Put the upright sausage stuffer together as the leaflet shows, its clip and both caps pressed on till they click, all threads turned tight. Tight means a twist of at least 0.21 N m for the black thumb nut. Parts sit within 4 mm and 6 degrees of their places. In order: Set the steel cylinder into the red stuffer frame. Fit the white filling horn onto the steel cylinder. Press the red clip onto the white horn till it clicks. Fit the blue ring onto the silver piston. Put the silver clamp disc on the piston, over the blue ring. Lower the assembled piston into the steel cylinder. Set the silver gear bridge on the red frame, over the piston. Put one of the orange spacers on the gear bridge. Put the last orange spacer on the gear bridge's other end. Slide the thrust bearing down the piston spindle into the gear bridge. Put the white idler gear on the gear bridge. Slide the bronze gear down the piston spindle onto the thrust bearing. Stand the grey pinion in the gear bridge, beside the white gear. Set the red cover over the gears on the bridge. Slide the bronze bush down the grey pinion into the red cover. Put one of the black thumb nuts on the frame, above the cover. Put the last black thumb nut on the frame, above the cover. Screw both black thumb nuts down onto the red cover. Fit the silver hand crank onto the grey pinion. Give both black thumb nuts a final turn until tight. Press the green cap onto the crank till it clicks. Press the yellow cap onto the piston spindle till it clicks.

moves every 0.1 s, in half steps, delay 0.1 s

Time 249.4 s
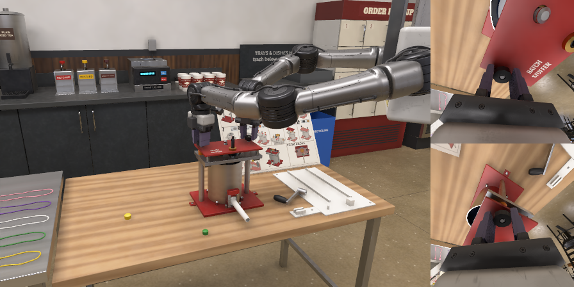C519 R532596546500600500583500444032e591525597 L487595530500600500553500415032e542547470

R497500499501610502500e500488496 L500502500500610500500
R497500499501610502500 L502502499500610500500
R497500499501612502500e499490494 L502502499500610500500
R497500499499610503500e500484496 L502502499499610498500
R497500499499610503500 L501502497499610498500e499490498
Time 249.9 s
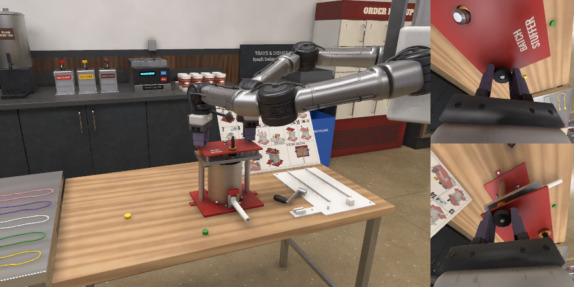C519 R532596546500600500497500400032e591523596 L487596530500600500457500410032e542545469

R497500499500612500500 L501502497500610500500
R497500499500612500500 L501502497500610500500
R498500501501610502500 L501502497499610498500
R498500501501610502500e499488494 L501502497499610498500
R498500501501610502500 L501502497499610498500e499488498
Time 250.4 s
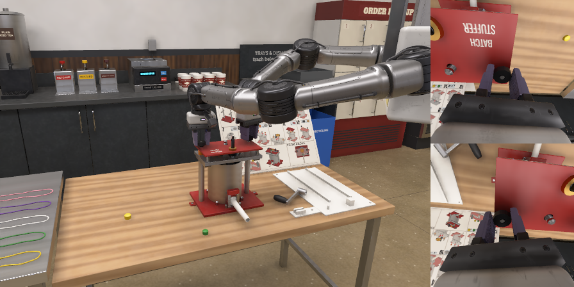C519 R532596546500600500414500449032e591521595 L487596530500600500401500488032e542544469

R498500501501612502500 L499502498500610500500
R498500501501612502500e499484491 L498502497500610500500
R498500501498598501500 L498502497500598500500
R498500501500576500500 L498502497500576500500
R498500501501550502500 L499502498500548500500
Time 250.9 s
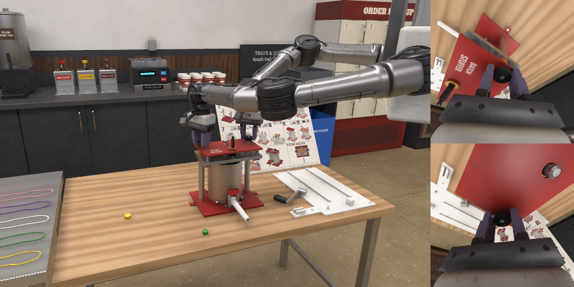C519 R532596546500600500410500544032e591517593 L488596530500600500436500576032e541542469

L499502498500522500500
hold
hold
L500500500500500500500
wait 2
R499500498
R499500498500500500510 L499500498500500500510
R499500498500500500509 L499500498500500500509
hold
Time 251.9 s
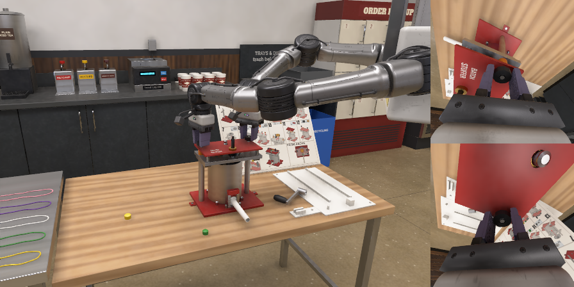C519 R532596546500600500415500553032e591517593 L488596530500600500444500583032e541542469

hold
L500500500500498500500
R499502503501482502500 L500500500500480500500
R499502503501458502500 L497502499500458500500
R501500502500430500500 L497502499500430500500
